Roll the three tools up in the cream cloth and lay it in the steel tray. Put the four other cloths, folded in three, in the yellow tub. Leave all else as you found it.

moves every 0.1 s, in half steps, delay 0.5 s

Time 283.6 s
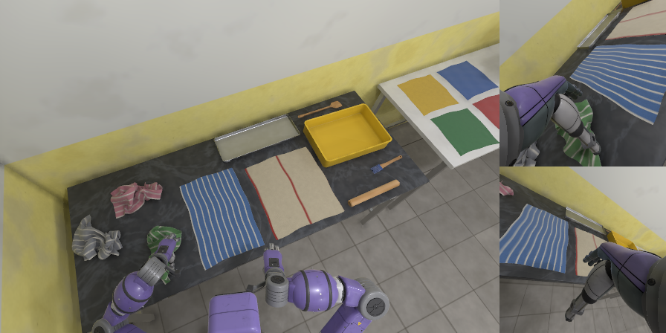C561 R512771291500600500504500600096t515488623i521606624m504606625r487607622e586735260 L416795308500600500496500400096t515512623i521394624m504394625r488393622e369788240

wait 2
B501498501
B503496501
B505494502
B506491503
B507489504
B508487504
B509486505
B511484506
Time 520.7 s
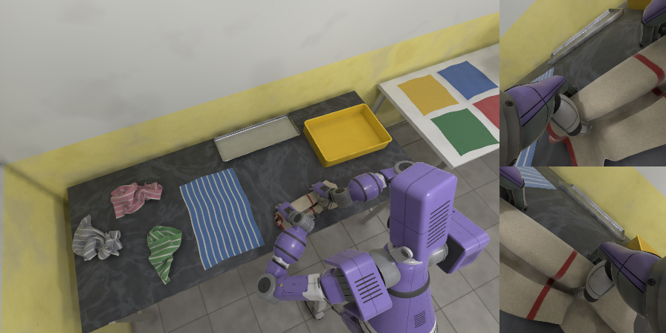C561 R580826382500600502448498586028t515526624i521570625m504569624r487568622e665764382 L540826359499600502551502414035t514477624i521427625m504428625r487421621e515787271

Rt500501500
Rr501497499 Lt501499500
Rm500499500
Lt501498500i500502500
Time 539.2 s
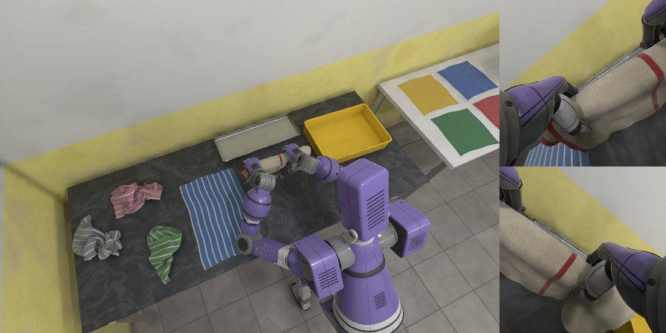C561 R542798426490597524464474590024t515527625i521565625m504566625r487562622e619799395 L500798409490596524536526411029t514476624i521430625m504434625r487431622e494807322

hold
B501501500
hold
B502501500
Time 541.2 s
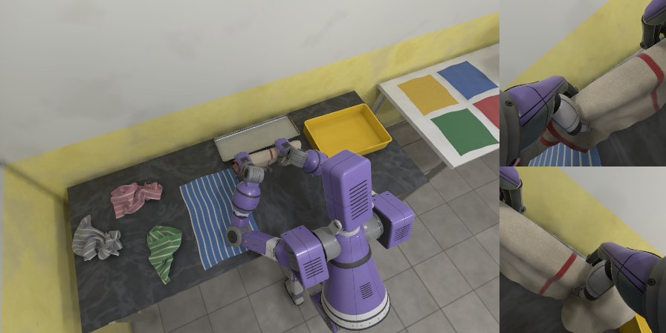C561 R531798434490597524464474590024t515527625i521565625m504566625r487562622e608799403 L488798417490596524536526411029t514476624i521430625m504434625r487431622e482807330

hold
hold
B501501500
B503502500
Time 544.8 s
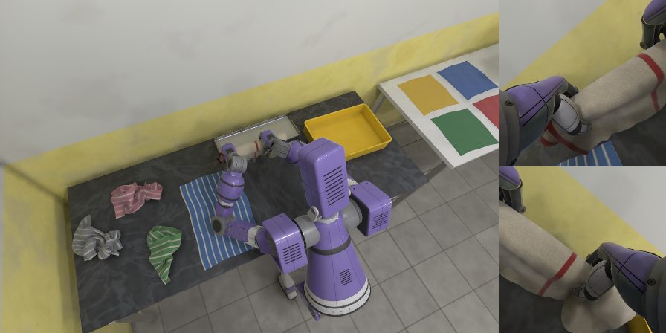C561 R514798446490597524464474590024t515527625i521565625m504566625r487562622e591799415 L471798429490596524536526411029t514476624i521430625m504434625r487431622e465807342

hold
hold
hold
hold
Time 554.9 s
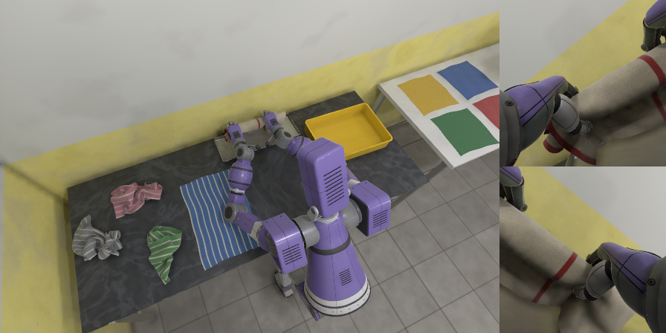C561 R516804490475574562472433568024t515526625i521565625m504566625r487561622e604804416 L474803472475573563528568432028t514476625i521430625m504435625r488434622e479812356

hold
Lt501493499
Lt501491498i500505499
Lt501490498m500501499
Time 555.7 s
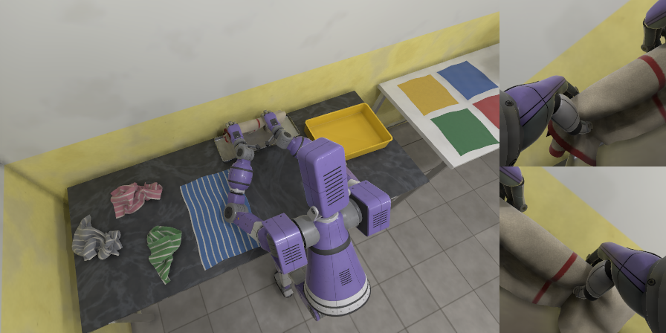C561 R516804490475574562472433568024t515526625i521565625m504566625r487561622e604804416 L474803472475573563528568432030t514477625i521430626m504433625r487432622e479812356

Lt502487498
Lt501489498
Lt501490498i500506499m500499500r500501500
Lt501491498i500505499
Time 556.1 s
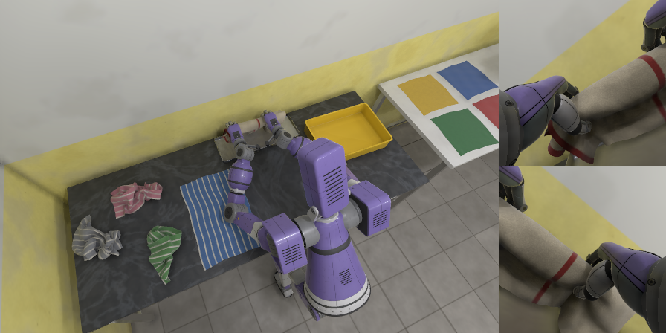C561 R516804490475574562472433568024t515526625i521565625m504566625r487561622e604804416 L474803472475573563528568432029t514476624i521430625m504434625r487432622e479812356

Lt501492498
Lt501493499i500504500
Lt501491498i500505499
Lt501489498i500506499m500501500
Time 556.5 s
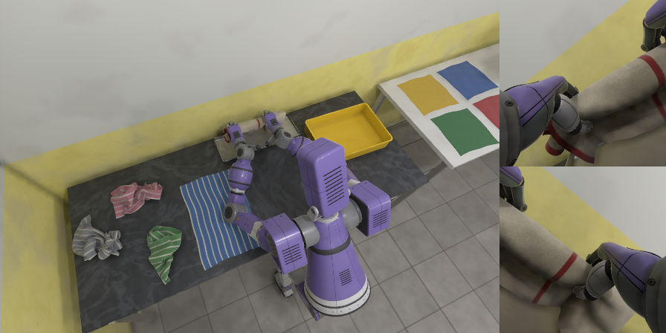C561 R516804490475574562472433568024t515526625i521565625m504566625r487561622e604804416 L474803472475573563528568432028t514476624i521430625m504435625r487432622e479812356

L500500500
R501500498e501494496 Le503494497
Re500490494 Le504490495
R500500500e501484492 L501500498t501490498e506486494
R500504500e500482489 L501504498e507484492
Re500478487 Lt501491499e510478491
Re500476487 Li499505500e510476491
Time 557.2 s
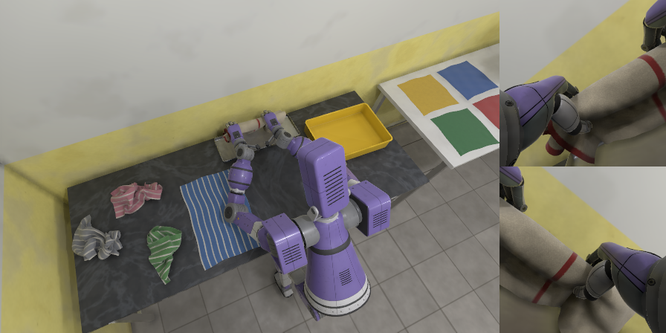C561 R516804490475574562472433569024t515526625i521565625m504566625r487561622e604804415 L474803472475573563528568432028t514476624i522430625m504435625r487433622e479811356

Re498474487 Le512474491
Re498474487 Lt501492498i499504499m500499500e512474491
Re498472487 Lt501493499e512472491
Re497472486 Lt501494499i500504499e513470492
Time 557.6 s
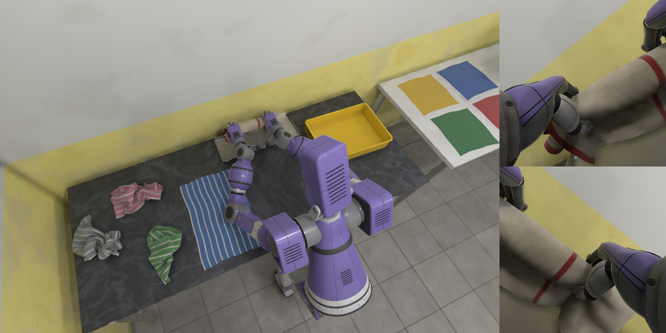C561 R516804490475574562472433568024t515526625i521565625m504566625r487561622e604800413 L474803472475573563528568432028t514476624i522431625m504435625r487433622e481808354

R501500498e497472486 Lt501493499i500504500e515472493
Re496474488 Lt501489498i500506499m500501500e513474494
R501498498e497478490 L500498500e510478495
Re496482492 Le509482499
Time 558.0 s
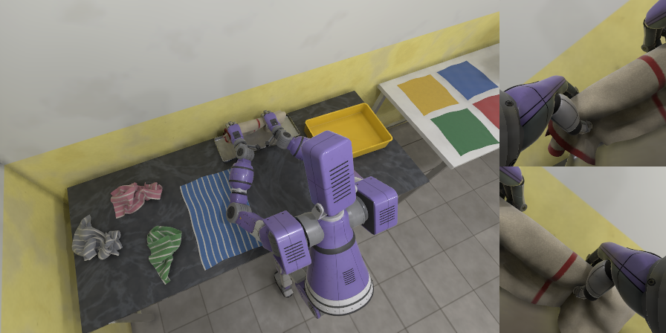C561 R516804490475574563472432568024t515526625i521565625m504566625r487561622e604794411 L474803472475573563528568432029t514476625i521430625m504434625r487432622e483802352

R500496500 Lt501490498
Li500505500
Lt501491499
hold
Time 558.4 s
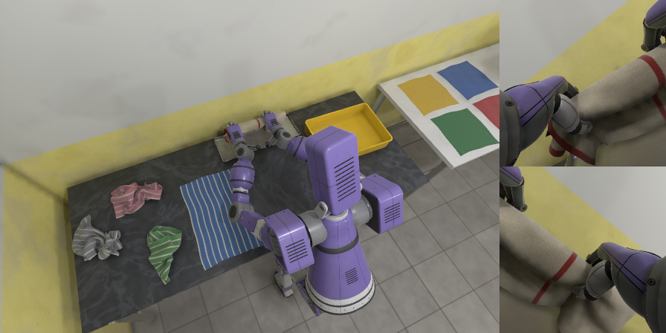C561 R516804490475574562472433568024t515526625i521565625m504566625r487561622e603788408 L474803472475573563528568432029t514476625i521430625m504434625r487432622e486796351

Lt501492499i499505499
Lt501493499
Lt501494499i500504499m500499500
hold
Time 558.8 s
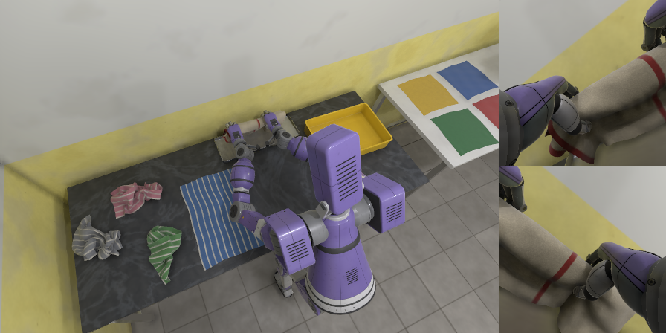C561 R516804490475574562472433569024t515526625i521565625m504566625r487561622e602787407 L474803472475574563528568432029t514476625i521430626m504434625r487432622e487795351

Lt501495499i500503500
Lt501494499i500504500
Lt501492499m500501500
Li500505499
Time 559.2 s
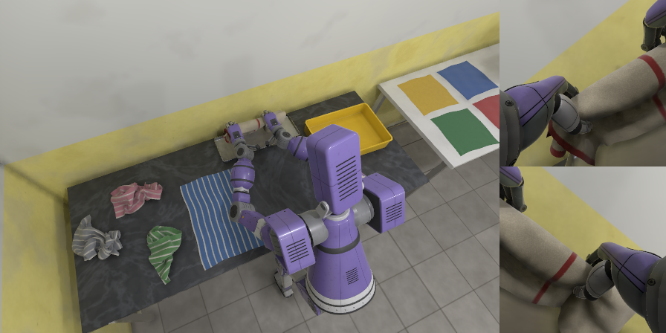C561 R516804490475574562472433568024t515526625i521565625m504566625r487561622e602787407 L474803472475573563528568432030t514477625i521430625m504434625r487432622e487795351

hold
Lt501493499
Li499504500
hold
Lt501494499
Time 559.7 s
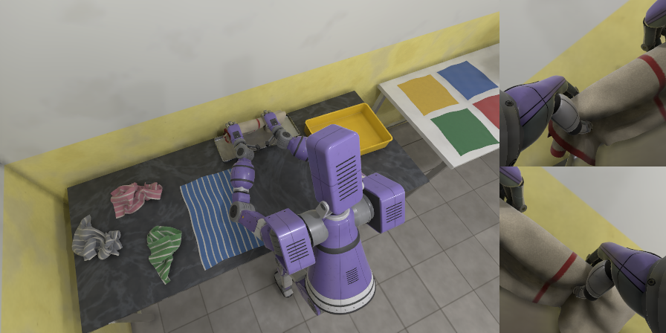C561 R516804490475574562472433568024t515526625i521565625m504566625r487561622e602787407 L474803472475573563528568432030t515477625i521429626m504434625r487432622e487795351

Li500504499
Lt500495499m500499500
hold
Lt500493499m500500499
Lt501490498i500505499m500501499
Lt501488498i500506499m500502500
Lt501487498i500507499m500502500r500502499
Lt501487497
Lt501489498
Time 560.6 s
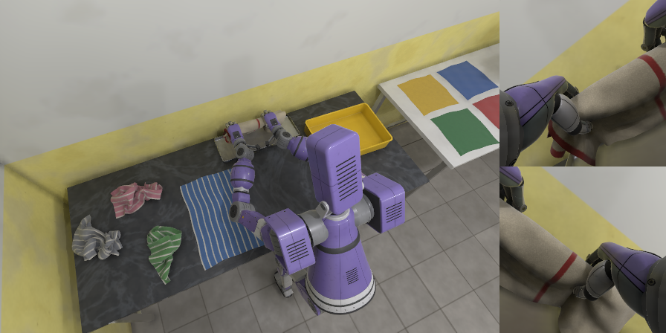C561 R516804490475574562472433568024t515526625i521565625m504566625r487561622e602787407 L474803472475573563528568432031t515477625i521430625m504433625r487432622e487795351

Lt501491498i499505499m500500501r500501500
Lt501493498m500499500
Lt501494499i500504500
Li500503500
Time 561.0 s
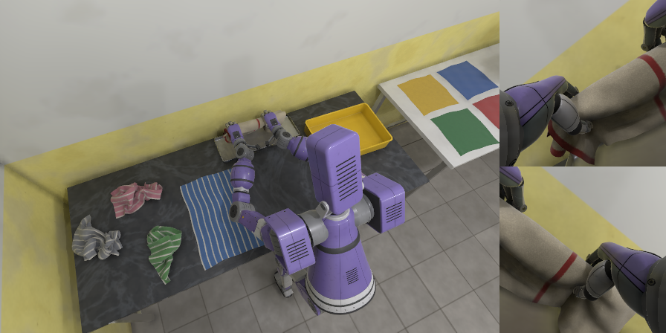C561 R516804490475574562472433568024t515526625i521565625m504566625r487561622e602787407 L474803472475573563528568432029t515476625i521430625m504435625r487432622e487795351

Lt501491499i500505499
Lm500501500
hold
Lt501492498i500504499
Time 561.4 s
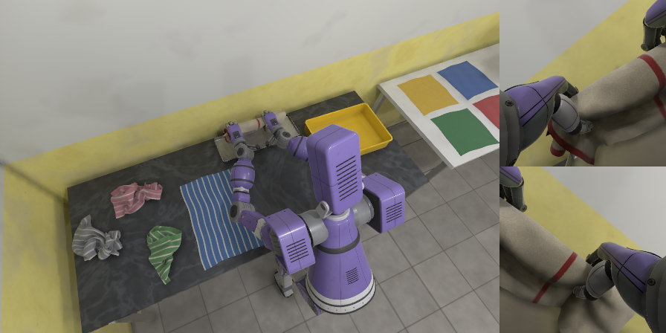C561 R516804490475574562472433569024t515526625i521565625m504566625r487561622e602787407 L474803472475573563528568432029t515476624i521430625m504435625r487433622e487795351

R501500498 Lt500493499i500504500m500499500
Lt500494499i500503500
Lt501493499i499504500
R500498500 Lt501493499
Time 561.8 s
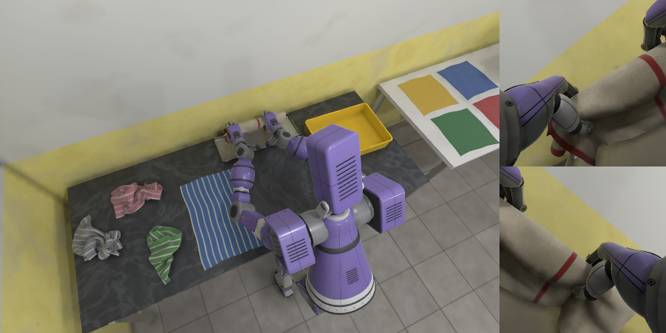C561 R516804490475574562472433569024t515526625i521565625m504566625r487561622e602787407 L474803472475573563528568432029t515476625i521430625m504435625r487433622e487795351

hold
Lt501494499i500504499
hold
R502500494 L502500494
R507500487498500499500 L507500487498500499500t501493499
R512502479496500499500 L509504480496500499500t501491498i500505499m500501500
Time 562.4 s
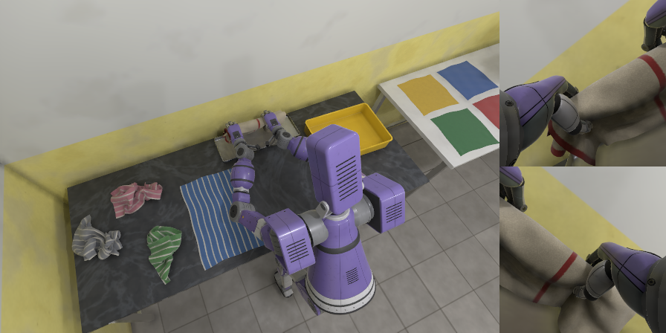C561 R517804490475574562472433568024t515526625i521565625m504566625r487561622e603787407 L474803472475573563528568432030t515476625i521430626m504434625r487433622e487795351

R515504471496500499500 L514506473496500499500
R515508465494500498500 L516510467494500498500t501491498
R516508461494500498500 L515510463492500497500t501490498i500506499
R516512461493500495500e524506492 L516514461492500497500m500501500
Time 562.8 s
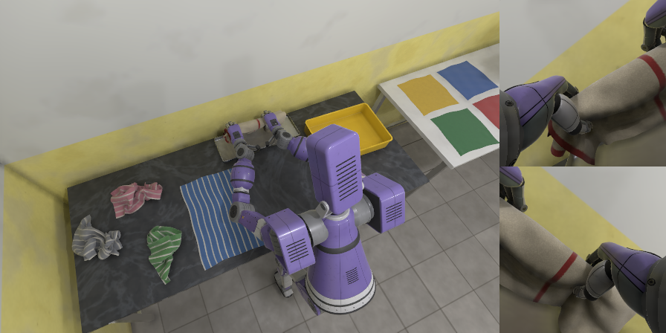C561 R517804489475574562472433569024t515526625i521565625m504566625r487561622e604788407 L475803471475574563528567432029t515476625i521430625m504434625r487433622e486796350

R516512461491500495500e524504494 L516514461492500497500t501490498r500501500
R513514469489500496500e518504496 L513516469491500497500
R511520476487500495500e509504499 L511520476487500495500
R507518487487500493500e501498503 L507516487485500495500r500501500
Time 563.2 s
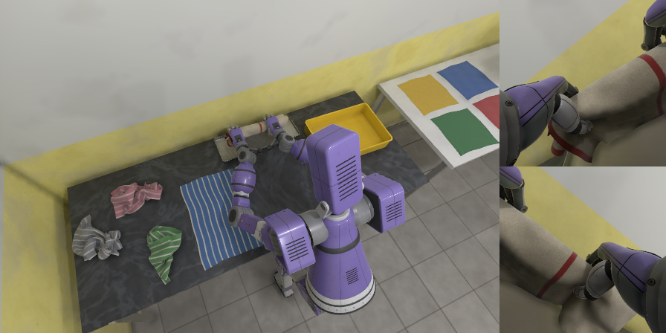C561 R520805482475577559471436571024t515526625i521565625m504566625r487561622e609791405 L478805464476577560529564429028t515475624i521430625m504435625r487433622e485798345

R503520492486500493500e497496503 L505518493485500495500t500491499i499505500
R501516496485500495500e494494504 L501518496485500495500t500492499m500499500
R501514498487502495500e494492506 L501516498487500493500r500501500
R500512500491502497500 L500512500489500494500t501493499i500505499
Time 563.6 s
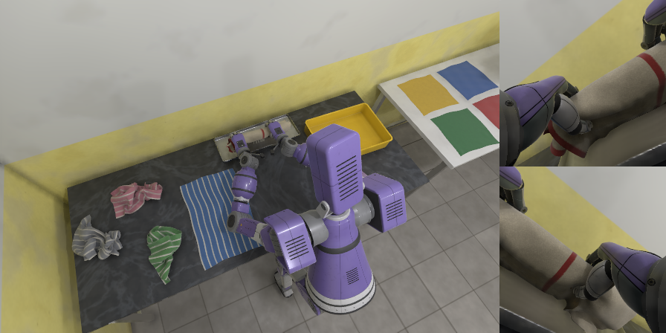C561 R523809475478581554469442575024t515526625i521565625m504566625r487561622e613792404 L480809457478581554531559425027t515475624i522430625m504435625r487433622e484799340

R500508500493500495500 L500508500492500497500t501495499i500504499
R500502500 L500504500
R500500500498500499500 L500502500498500499500t500496499
R500500500 Lt500492499i500506499
